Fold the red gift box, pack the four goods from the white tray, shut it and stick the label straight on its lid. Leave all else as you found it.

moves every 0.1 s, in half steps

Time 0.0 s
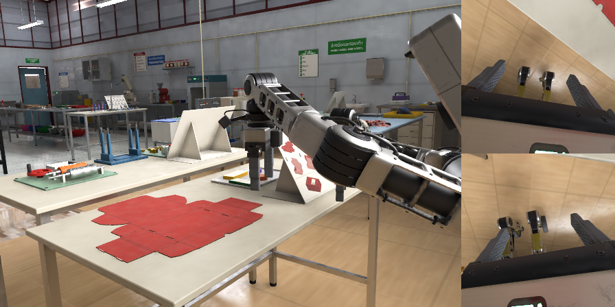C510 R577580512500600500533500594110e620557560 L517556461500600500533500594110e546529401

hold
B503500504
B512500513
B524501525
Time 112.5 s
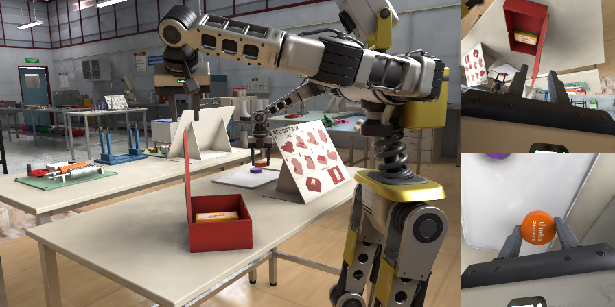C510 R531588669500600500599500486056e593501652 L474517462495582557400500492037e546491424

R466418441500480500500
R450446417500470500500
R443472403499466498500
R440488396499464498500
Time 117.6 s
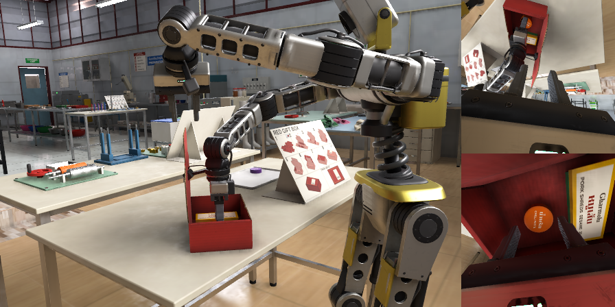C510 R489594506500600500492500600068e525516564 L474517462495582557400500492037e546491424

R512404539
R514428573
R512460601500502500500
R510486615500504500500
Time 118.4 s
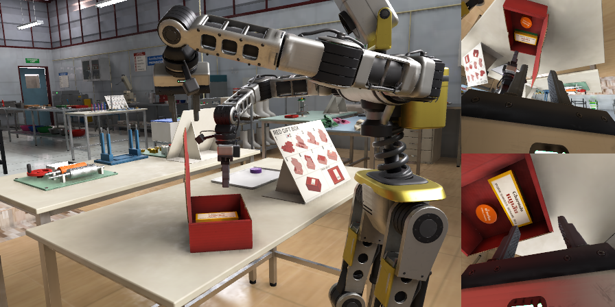C510 R494577546497600501504499600068e528503607 L474517462495582557400500492037e546491424

R503502620505528502500e541484582
R503502620504530503503
R503502620504532505500
R503498620504532505500
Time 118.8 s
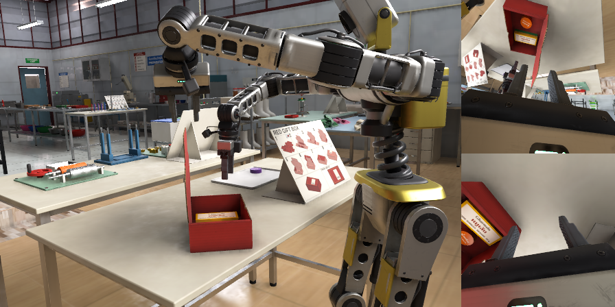C510 R495577573495600505526497596071e539501625 L474517462495582557400500492037e546491424

R505500619506532504500
R503500620506534504500
R503500620504534505500
R505500619504534505503
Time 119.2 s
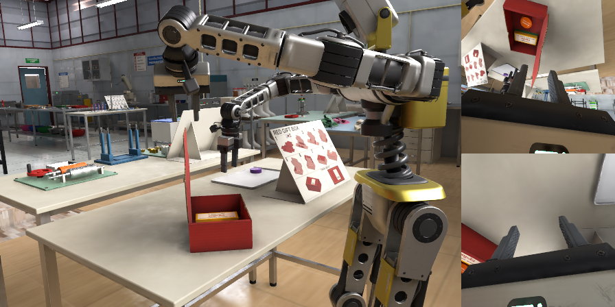C510 R496577599494599509550495587071e553501638 L474517462495582557400500492037e546491424

R509502619504534505500
R511502618504534505500
R514500619506534504500
R517498620506532504500
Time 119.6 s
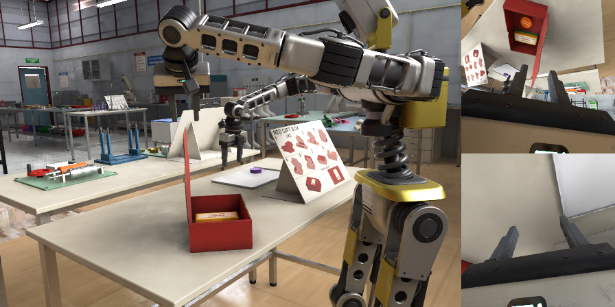C510 R499577625494599514571494570074e566501645 L474517462495582557400500492037e546491424

R522500618504532505500
R526500616505532506503
R527500615505532506500
R530500616504532505500
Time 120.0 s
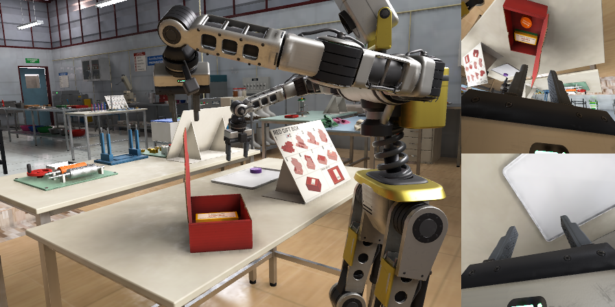C510 R505577651494598519586495551077e577501649 L474517462495582557400500492037e546491424

R536500614504530505500
R541500611504530505500
R544502612504530505500
R545504609504528505503
